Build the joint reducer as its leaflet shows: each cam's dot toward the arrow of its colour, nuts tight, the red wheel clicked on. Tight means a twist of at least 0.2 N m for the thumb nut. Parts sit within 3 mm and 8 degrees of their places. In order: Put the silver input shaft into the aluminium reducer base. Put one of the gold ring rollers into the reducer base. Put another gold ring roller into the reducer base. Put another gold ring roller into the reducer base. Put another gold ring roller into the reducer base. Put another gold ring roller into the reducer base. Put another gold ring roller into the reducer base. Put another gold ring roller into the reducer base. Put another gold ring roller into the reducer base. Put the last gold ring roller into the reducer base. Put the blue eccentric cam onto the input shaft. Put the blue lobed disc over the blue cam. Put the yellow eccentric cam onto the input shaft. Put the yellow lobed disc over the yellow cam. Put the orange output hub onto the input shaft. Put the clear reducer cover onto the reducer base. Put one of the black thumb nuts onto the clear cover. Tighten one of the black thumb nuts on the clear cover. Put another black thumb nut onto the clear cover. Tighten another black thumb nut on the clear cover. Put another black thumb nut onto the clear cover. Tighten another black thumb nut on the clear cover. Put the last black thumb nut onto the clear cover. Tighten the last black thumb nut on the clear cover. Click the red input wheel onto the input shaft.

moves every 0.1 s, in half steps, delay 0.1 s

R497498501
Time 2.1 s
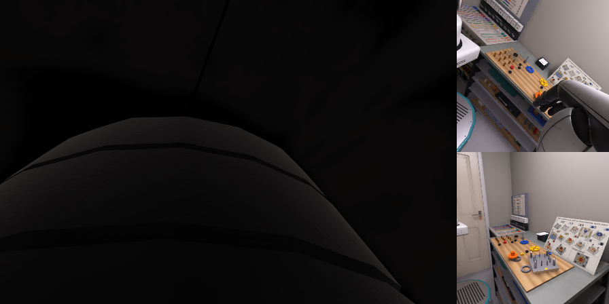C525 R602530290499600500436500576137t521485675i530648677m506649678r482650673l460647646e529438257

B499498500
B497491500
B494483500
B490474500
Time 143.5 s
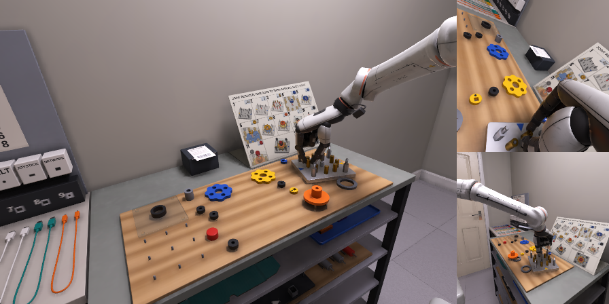C525 R560599436496600501410496542000t522551676i523580678m509564589r486561580l469559573e596503327

R501506498
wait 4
R499500497
hold
R499500497
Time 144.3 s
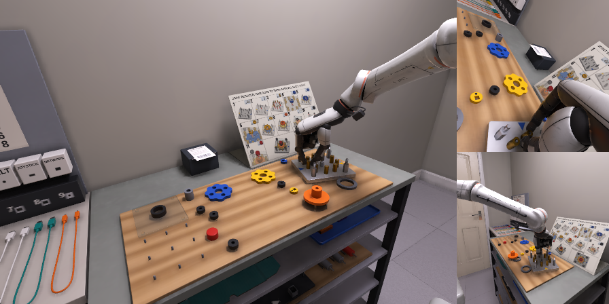C525 R560600436496600501410496542000t522551676i523580678m509564589r486561580l469559573e596503328

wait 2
R499498497t501508498i501492498
Rt500502499i500498499
R499498497t500499500i500501500
R499494497t501499500i500501500
R501476498t501498500i500502500
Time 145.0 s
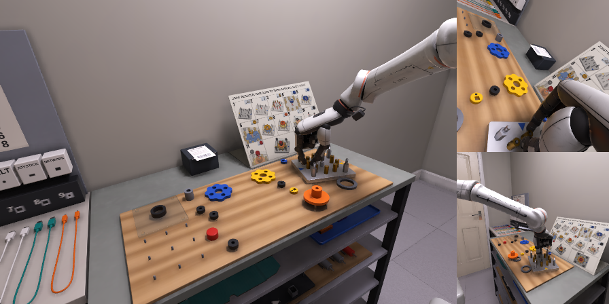C525 R560600435496600501410496542002t521549676i523581678m509564589r486561580l469559573e596503327

R501458498503502499500t501498500i500502500
R497452501501512498500t500494500i499507500m500500503r500499502l500499502
R494458505500520500500i499508500m500499507r500496505l501497504
R496472505500516500500t499496500m500499505r500497509l501497508
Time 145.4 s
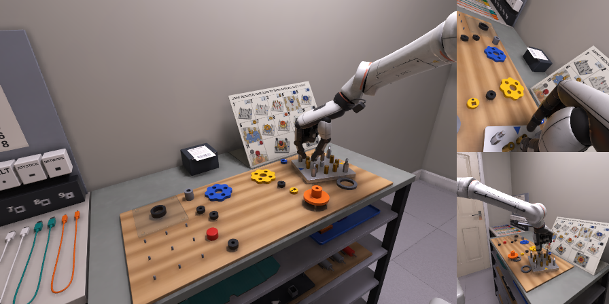C525 R560592436496600502412496548008t522545677i523585678m509564591r486560581l469559573e596502323

Ri499503500m499499509r500499505l500499505
Rm499501506r500500503l500499503
Rm499502506r500500503l501500502
Rm500499502l501500502
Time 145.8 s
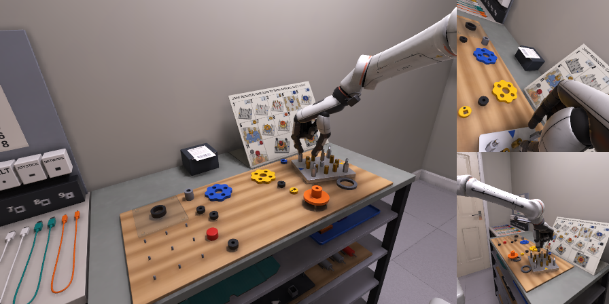C525 R559590436497600502415496552013t521543677i522590678m509563600r486558587l469556580e596501322

Rt500494502i499509502m500499501r500500503l501500502
Rt499477504i498528504m500499501r500500503l500500502
Rt500458502i499541502m500500502r500500503
Rt500452497i500543497m500500503l501500502
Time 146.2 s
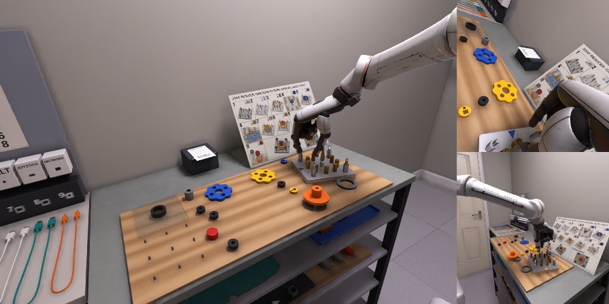C525 R559590436497600502415496552035t521529680i520608682m509562602r486558592l469556582e596501322

Rt501463495i501532494r500499502
Rm500500502
Rl500500501
hold
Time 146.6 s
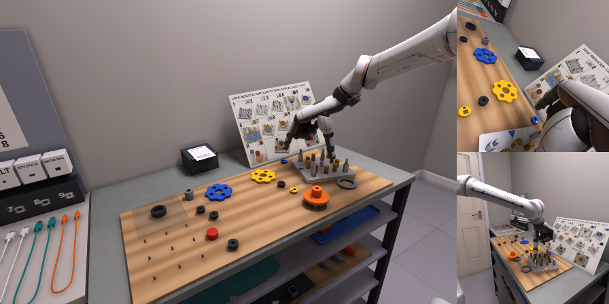C525 R559590436497600502415496552099t521485675i521648676m509562605r486557594l470556584e596501322

hold
hold
R495490503500514500500t500510502i500489502
R491484508500528500500t500515502i500483502
R488486511500534500500t500515501i500484501
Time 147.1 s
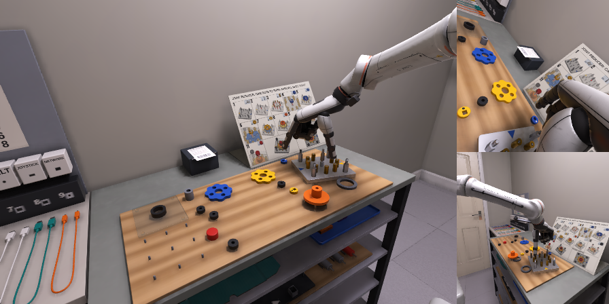C525 R559589437497600502419496558091t522489676i521642678m509562605r486557594l470556585e595500320

R487496515502536501500t500510500i500488500
R486500519503538499500t500509500i500489500
R484502518503538499500t500511500i500488500
R483502520503538499500t500510500i500488500
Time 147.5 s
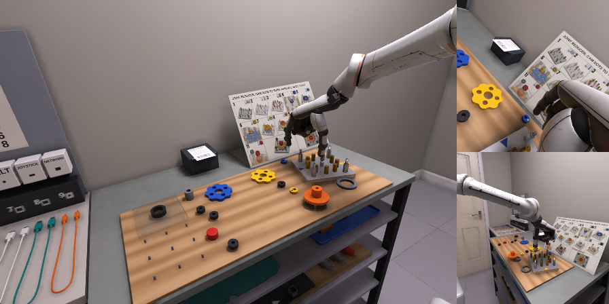C525 R556588441498600502437497578067t522505677i521624678m509562605r486557594l470556585e593500317

R483504520503538499500t500509500i500488495
R481506521502536501500t499509500i500488487
R481508521502536501500t500509497i502488480
R483510522501538498500t500509493i502490484
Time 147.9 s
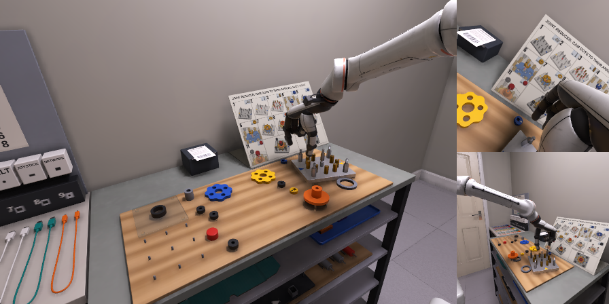C525 R552590446498600503462497592046t521517677i521606669m509562605r486557594l470556585e591500318

R483512522501538498500t501509486i502492491
R482512524503538499500t501508484i501497498
R482514524503538499500t500504490i501498499
R483518522503538499500t501504491i500499500
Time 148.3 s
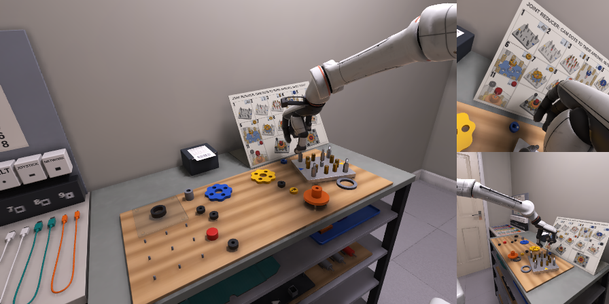C525 R549593451499600503490497599030t523529661i524598657m509562605r486557594l470556585e587502322

R483522522501538496500t501504495
R483532520501538496500
R486540517501536498500t500504498
R493546510501524498500
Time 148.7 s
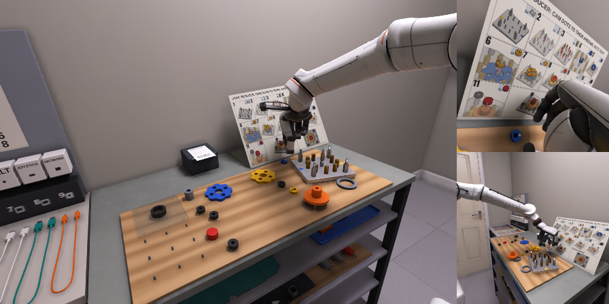C525 R545599456501600503518497598025t524533655i524597657m509562605r486557594l470556585e581506329

R496544507
R499526502t501502500
R501508498502500501500
hold
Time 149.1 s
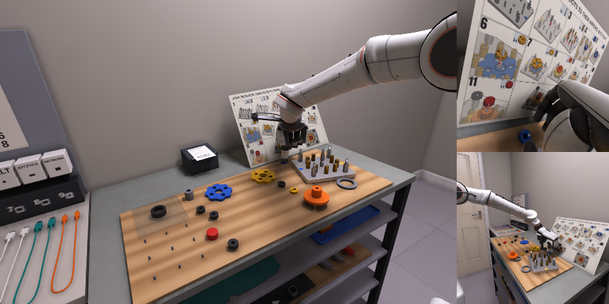C525 R544606458501600503525497597023t524536654i524597657m509562605r486557594l470556585e579508332

hold
R501508498
R501520498
R501526498
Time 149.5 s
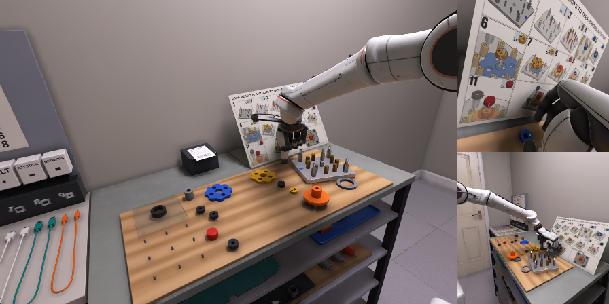C525 R544607457501600504525496597022t524536655i524597657m509562605r486557594l470556585e579508333

R501522498
R503516499
R503510499
R501506498
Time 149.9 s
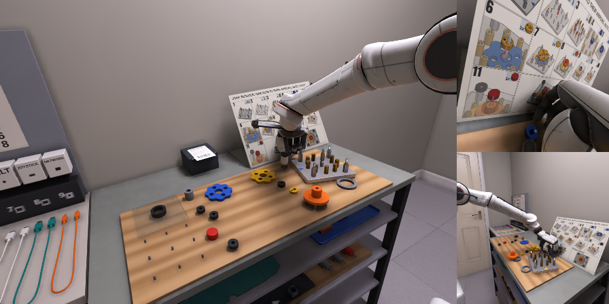C525 R544612457501600503525496597022t524536655i524597657m509562605r486557594l470556585e578509334

R501502498
hold
Rl500499500
Rt500502500i500497500
Rt500508500i501492500
Rt500511500i501488500
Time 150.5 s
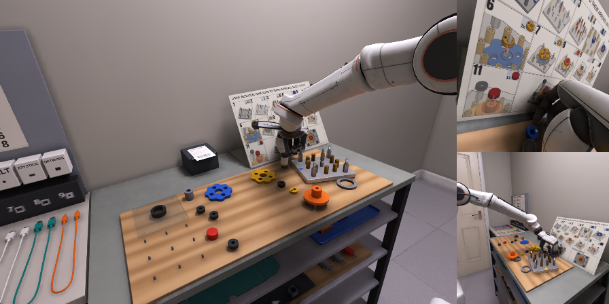C525 R544613457501600503525497597018t524539654i524594657m509562605r486557594l470555585e578509334

Rt500510500i501489500
Rt500507500i500495500
Rt500495499i500499499r500501499
Rt501497498i501497497m500500496r500501497l500501497
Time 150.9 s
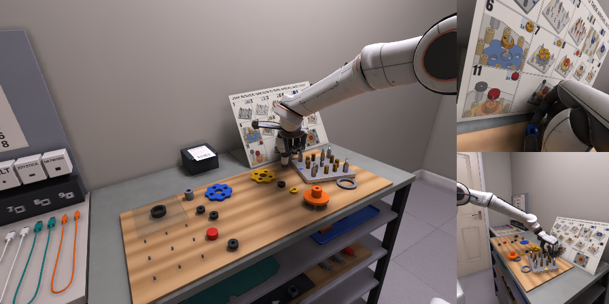C525 R544612458501600503525496597009t524545655i525588657m509562605r486557594l470555585e578509334

Rr500500496l501501496
Rt501503499i501495499m500500495r500500496
R501496498m500500495r500500496l501501496
R501486498t500504500r500500496
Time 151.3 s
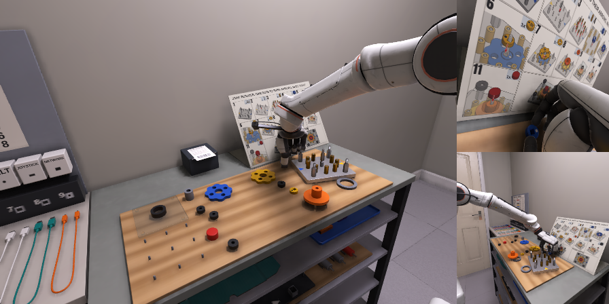C525 R544613457501600503525497597010t525542654i526585656m509562599r486557589l470557580e578509334

R497474497m500500496r500500496l500501497
R488460492500492500500t500505499i500496499m500500496r500501496l500501497
R476452484500482500500m500500496r500501496l500501497
R456456472500474500500m500501496l500501497
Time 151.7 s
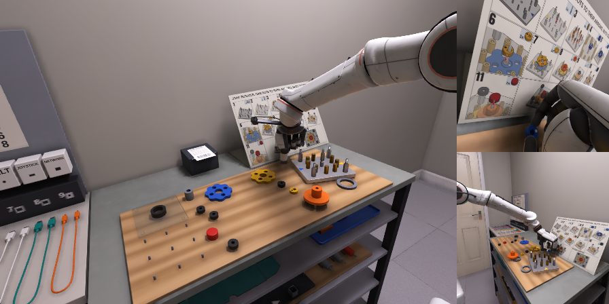C525 R541605456501600503519497598009t524543654i525585657m509562594r486558584l470558576e579507331

R440468463500468500500r499501498
R427478458500464500500
R426482456500464500500r499502498
R417486451499464502500
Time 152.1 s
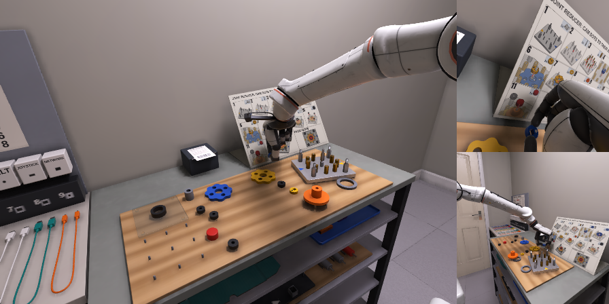C525 R527600447501600504493496600010t524543654i525585657m509563592r486559582l469559574e579504325

R415486450499464502500
R415490450499464502500
R412490447499464502500
R412492447497464501500
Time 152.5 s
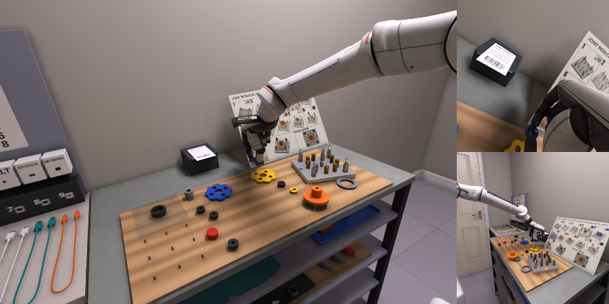C525 R508598437501600504467496594010t524543654i525585657m509563592r486560581l469559574e577503322

R412494447497464503500
R412496447499464504500
R410496447499464504500
R412498447497464503500
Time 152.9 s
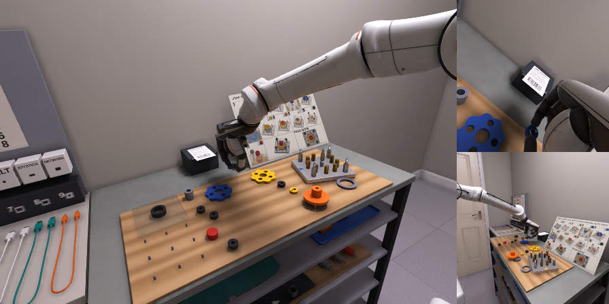C525 R488597425500600504443497582010t524543654i525585657m509563592r486560581l469559574e573504321

R409500449497464503500
R415502450499464502500
R417506451499464504500
R426510456499466504500
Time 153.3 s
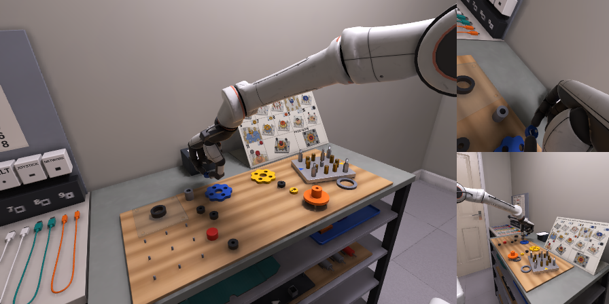C525 R469598414499600503422498563010t524543654i525585657m509563592r486560581l469559574e567507323

R436514463497470503500
R452520472497480503500
R470524482499488504500
R488516492
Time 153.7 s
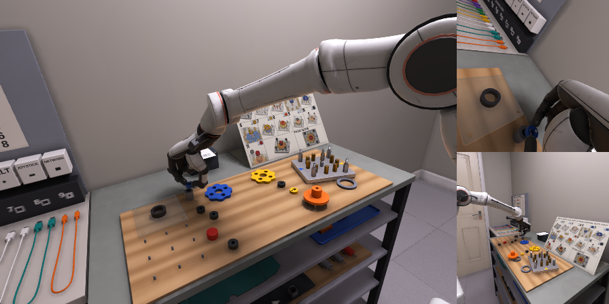C525 R458603408499600502413498549010t524543654i525585657m509563592r486560581l469559574e561510325

R497504497
hold
hold
hold
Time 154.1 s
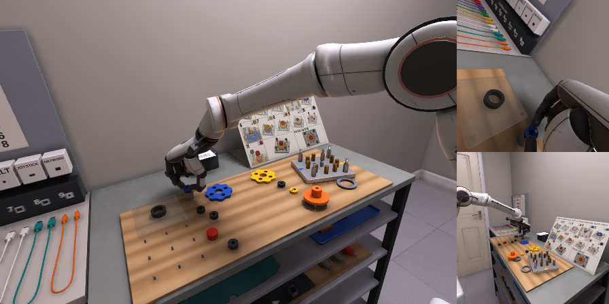C525 R457604408498600502413497549010t524543654i525585657m509563592r486560581l469559574e561511326

hold
R504498501
hold
hold
hold
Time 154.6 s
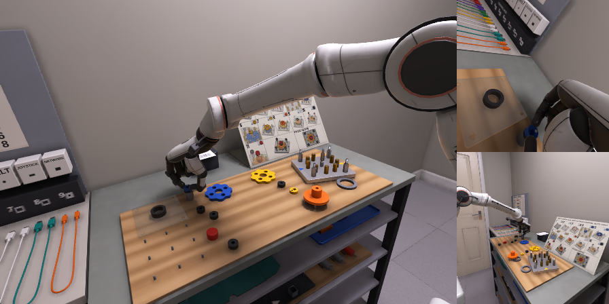C525 R457604408498600502413497549010t524543654i525585657m509563592r486560581l469559574e561510326

R503500499
R502502501501498503500
R502506501
R504506499
R503504499
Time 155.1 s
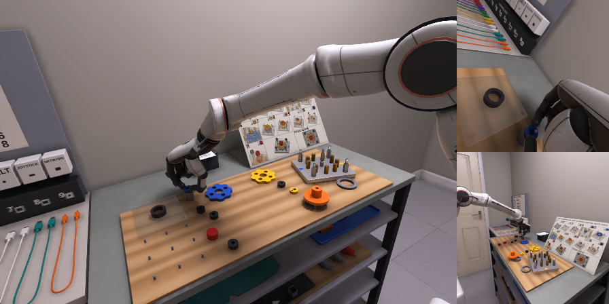C525 R457605408497600503412496548010t524543654i525585657m509563592r486560581l469559574e561511326

hold
Rt501503499
hold
hold
Rt500499505i499501505
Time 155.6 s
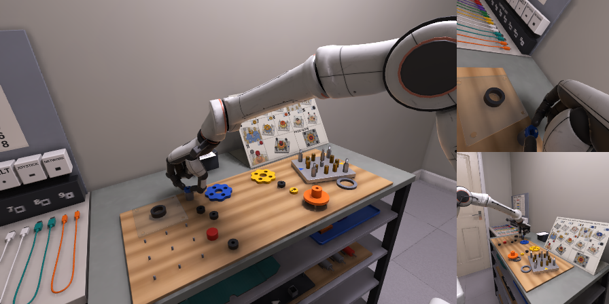C525 R457605408497600503412496548010t525543654i525585657m509563592r486560581l469559574e561511326

Rt499485517i496523519m500499504r500500502
Rt498462522i494549521m500499508r500499506l501499502
Rt490447518i498553513m500498511r500499505l502496505
Rt500459506m500500509r500498509l500498504
